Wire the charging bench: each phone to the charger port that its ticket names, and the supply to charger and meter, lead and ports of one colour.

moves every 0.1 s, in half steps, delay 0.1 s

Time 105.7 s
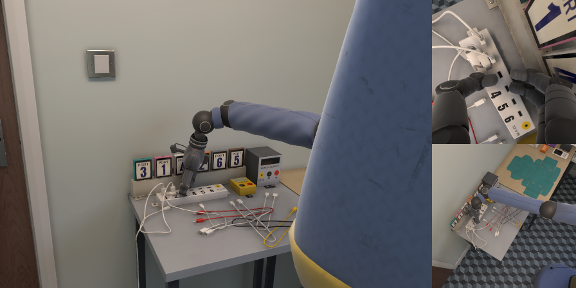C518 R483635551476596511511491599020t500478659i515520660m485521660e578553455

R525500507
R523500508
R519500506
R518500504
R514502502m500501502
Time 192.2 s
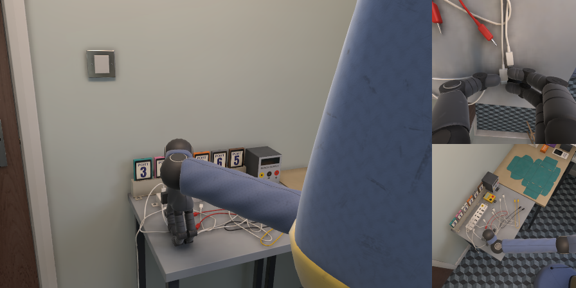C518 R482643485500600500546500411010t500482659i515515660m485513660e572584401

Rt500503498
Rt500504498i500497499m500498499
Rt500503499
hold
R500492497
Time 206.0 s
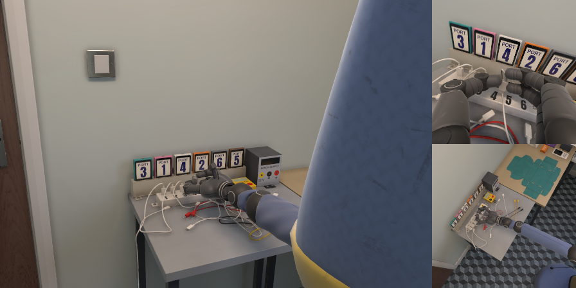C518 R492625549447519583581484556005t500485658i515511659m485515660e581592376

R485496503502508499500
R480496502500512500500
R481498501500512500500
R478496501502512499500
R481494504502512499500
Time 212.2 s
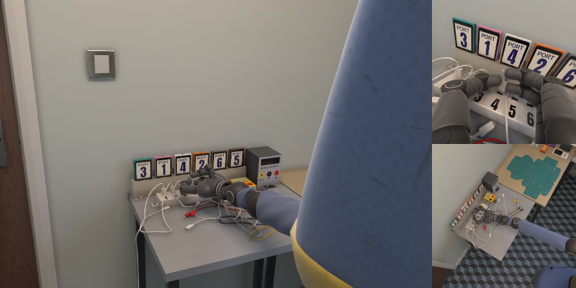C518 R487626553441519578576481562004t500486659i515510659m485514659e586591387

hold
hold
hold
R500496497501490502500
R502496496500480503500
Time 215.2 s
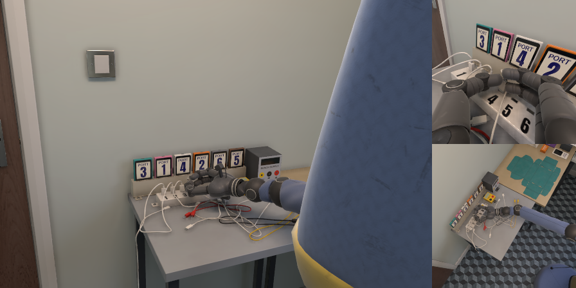C518 R487628552419517556553484583001t500486661i515505658m485513660e600586406

hold
R499504496500498500500
R500500497500492500500
R500500497500488500500
R501500494500486500500
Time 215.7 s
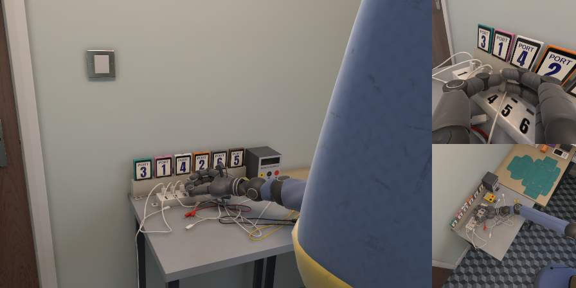C518 R487628552416517552550484585000t500486661i515505658m485513660e602585409

R501498494500494500500
R500498493500510500500
R499498491500520500500
R497500492500522500500t500524482i500494497m500479490
hold
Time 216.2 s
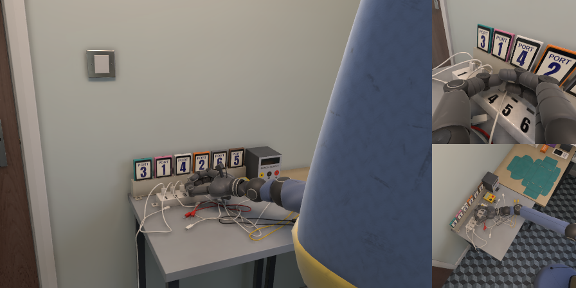C518 R487628552421517559557484581000t500487662i515500655m485514661e599587404

R499500496500498500500
R500500497500492500500t500524481i500492496m500477489
R502500499500494500500
hold
hold
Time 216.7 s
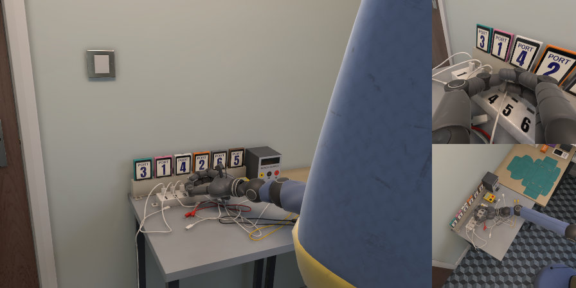C518 R487628552419516556554484583000t500488662i515499656m485514661e600586405

R499496496
R499492496
hold
hold
hold
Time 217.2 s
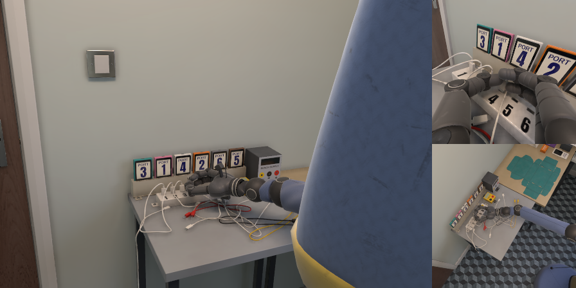C518 R487627552419517556554484583000t500488662i515499656m485514661e601587405

hold
hold
hold
R499494498495496496500
R498492501493490493500
R500490503490488490500
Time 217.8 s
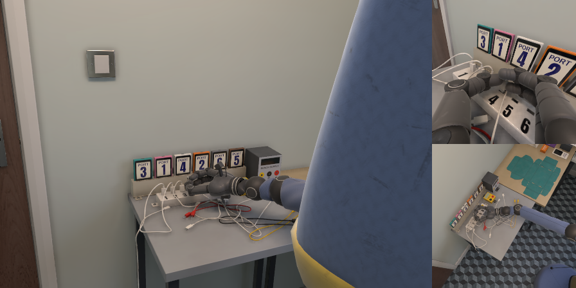C518 R487627552417521552550485586000t500488663i515499656m485514661e602586408

R500494503487486489500
R501498502
R502502499
R499504496
R499502496
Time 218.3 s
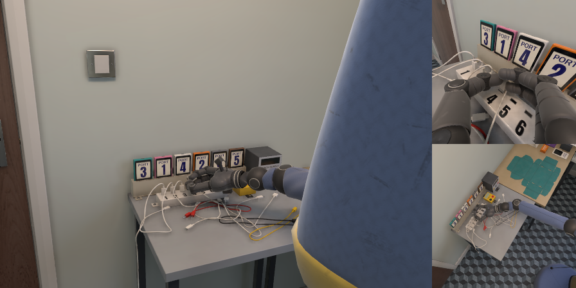C518 R487627553416526547545487588000t500488663i515499656m485514661e604583413

R499502496
R500502497
R500502497
hold
hold
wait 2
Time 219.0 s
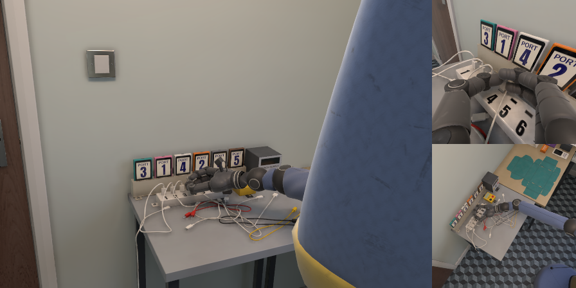C518 R487628552415526546545487589000t500488663i515499656m485514661e603583414

R500504497499496498500t500522483i500494496m500479490
R500508497499490498500t500520484i500496497m500480491
R500510497t500519486i500497498m500482492
R499510496500502500500t500517487i500498499m500482493
R500510493500510500500m500483493
R499510491500516500500t500516488i500498499
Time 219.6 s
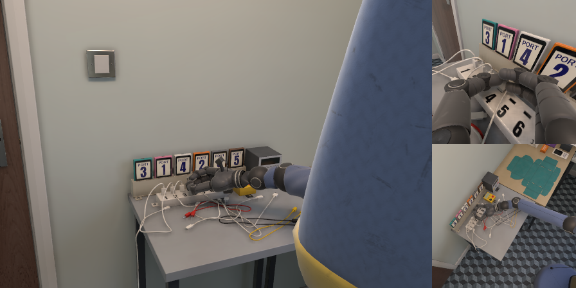C518 R487628553415526546544487589000t500488662i515500657m485514662e603583415

hold
R500510493499502498500t500515489i500499499m500484493
R500512493499496498500
hold
R500508493
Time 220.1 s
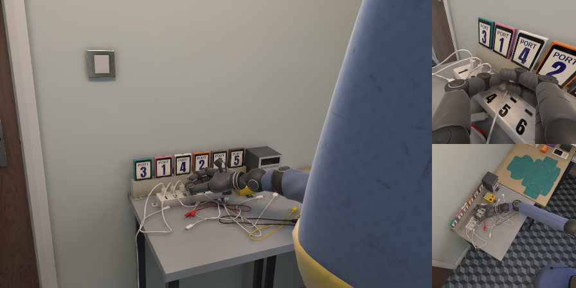C518 R487629553417527548546487588000t500488662i515500657m485514662e603583413

hold
hold
hold
R498500494
R498496494
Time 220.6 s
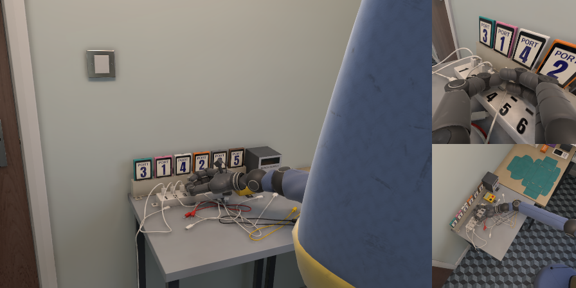C518 R487629553417527548546487588000t500488663i515500657m485514662e603584413

R501488492496500498500
R505480487491502491500
R510476476484512477500
R517474468476524466500
R518476463469532460500e505512472
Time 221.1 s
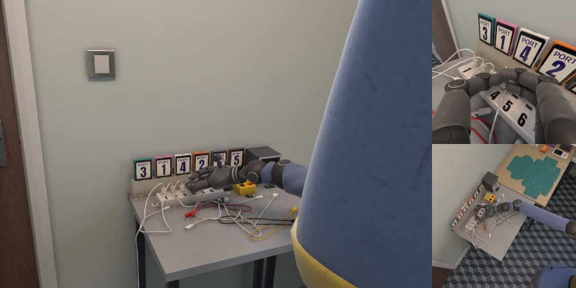C518 R489626549426544550551490585000t500487663i515500657m485514662e604586407

R518480463467534457500e494504492
R519486462465536458500
R519488454461538459500
R518490446457540460500
R518492436457542467500
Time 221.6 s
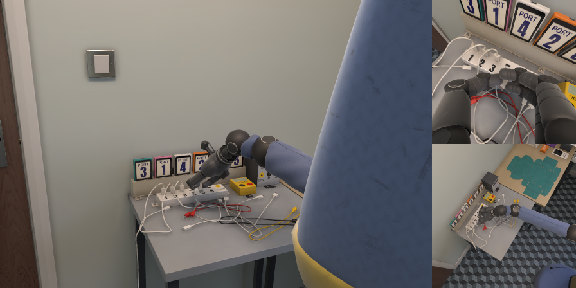C518 R496624538464581547574493567000t500487663i515500657m485514662e597587405

R517498427460542475500
R515506418463542482500
R514508416465540488500
R512512413467536492500
R512512413468534493500
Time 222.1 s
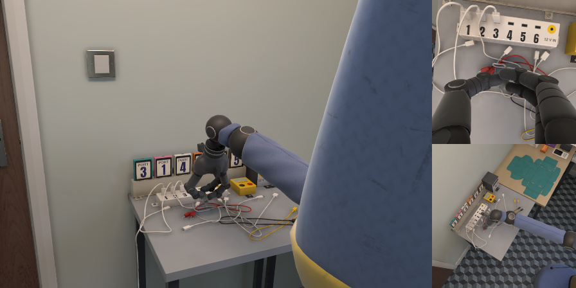C518 R501627515490597524593501536000t500487663i515500657m485514662e585588398

R513514415470536492500
R513514415471536494500
R512514417475536493500
R512514420478534493500
R512516427484530494500e496506471
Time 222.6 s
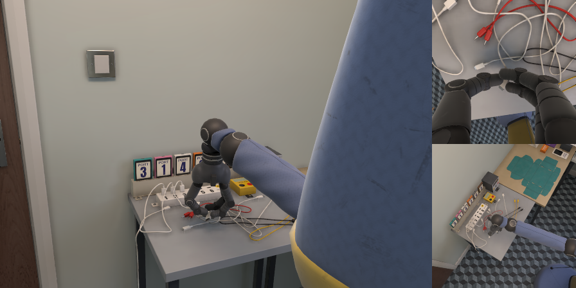C518 R504631496498600505600501508000t500487663i515500657m485514662e581590388

R510516434488524496500
R510518441493520497500
R509518447497516500500
R509516454500514500500
R508512460500512500500
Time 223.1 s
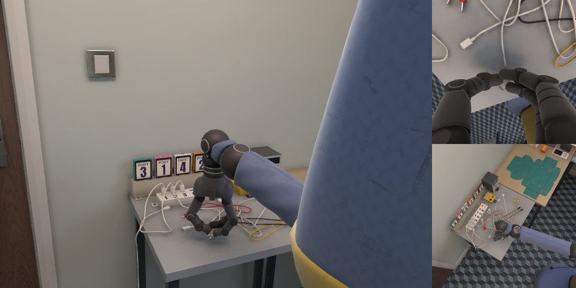C518 R507636481500600500600500490000t500487663i515500657m485514662e586592378

R506508471497508500500
R502506479497506500500
R500500490
hold
hold
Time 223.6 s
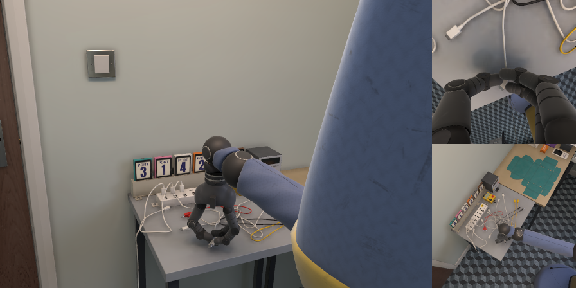C518 R508638477500600499599500485000t500487663i515500657m485514662e588593376

hold
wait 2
Re509500509
hold
Re518498519
Re518498522
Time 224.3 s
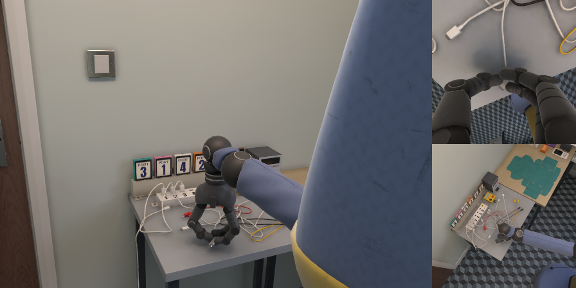C518 R508638477500600499599500485000t500487663i515500657m485514662e589593377

hold
R500502497503500510500e497502482
R500508500503500522500
R503512500505500528500
R502514499505500528500t500515489m500485494
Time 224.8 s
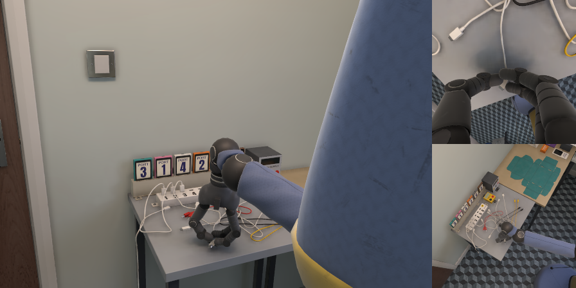C518 R508640477487599501598513486000t500487663i515500657m485514662e585594368

R503510498506502518500t500511491i500502501m500489495
R502504499503502508500t500501494i500512502m500498497
Rt500492497i500516503m500506498
R502498499t500490496i500517503m500508499
Rt500490498i500516503m500508500
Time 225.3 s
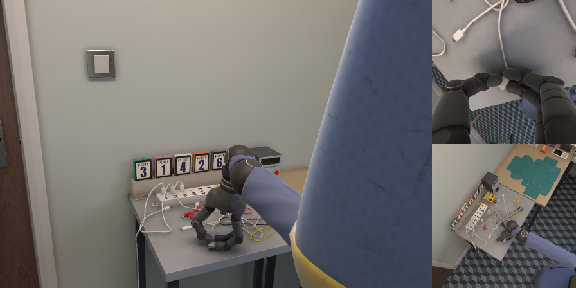C518 R508641478478598502596522485012t500482659i515514659m485518660e577593359

Rt500495499i500513501m500506500
Rt500499500i500510501
hold
Ri500503500
Ri500497500m500499500
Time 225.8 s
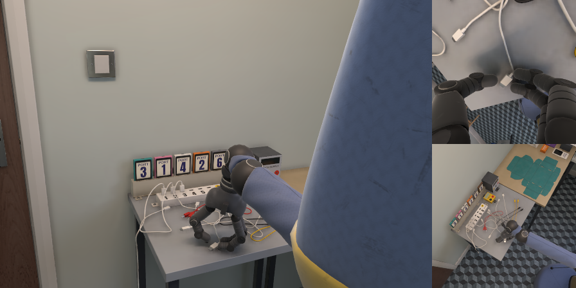C518 R508641477478598503596522485026t500477659i515527661m485523660e577593359

R499486498501500494500i500494500m500498500
R498474497500500486500i500494500
R493464483495506476500
R486464466494516470500m500499500e574498604
R485468459494522475500
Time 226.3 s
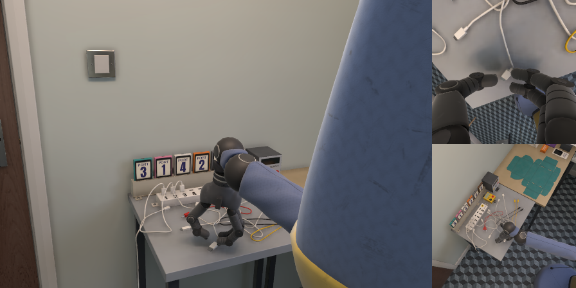C518 R506635474494600502598507480022t500477659i515521660m485522660e592594375

R489476464497522485500
R491482474498516497500
R495490486498508501500
hold
hold
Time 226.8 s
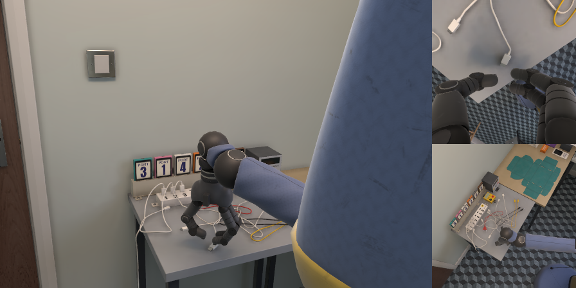C518 R505632469500600501595500468021t500477659i515521660m485521660e597593381

hold
hold
hold
R508502511500518500500
R517510524500536500500
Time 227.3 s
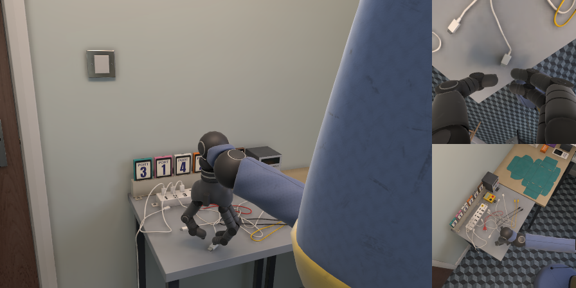C518 R505633470500600500593500464021t500477659i515521660m485521660e597593381

R525520539500546500500
R526528540499546498500
R522530531499536498500
R513528518502526499500
R503522505503514500500
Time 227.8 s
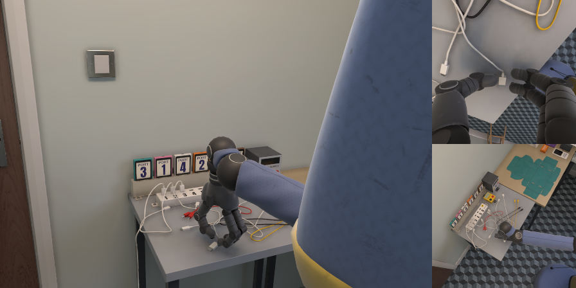C518 R511640479500600499575500434021t500477659i515521660m485521660e596592385

R502516499
R500510497
R500506497
hold
hold
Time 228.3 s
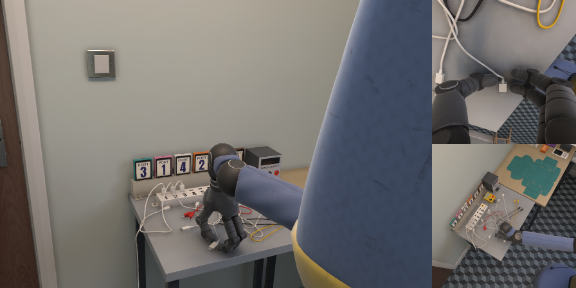C518 R511643479500600500574500433021t500477659i515521660m485521660e595592383

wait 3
R498500497500498500500
R495504496500494500500
R494508495500494500500
R497510495
Rt500504501i500496501m500496501
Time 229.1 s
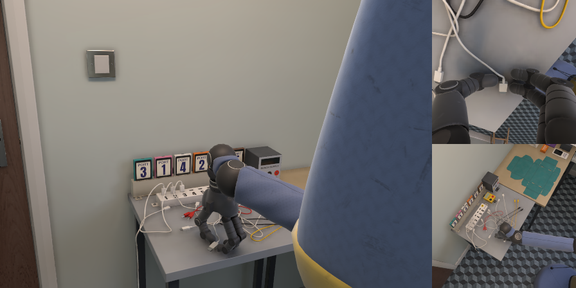C518 R511644479500600500576500435020t500478658i515521659m485521659e595592383

hold
Rm500496501
Rt500503501i500496501m500496501
R500508497t500499500i500500501m500499500
Rt500503498i500498499m500497499
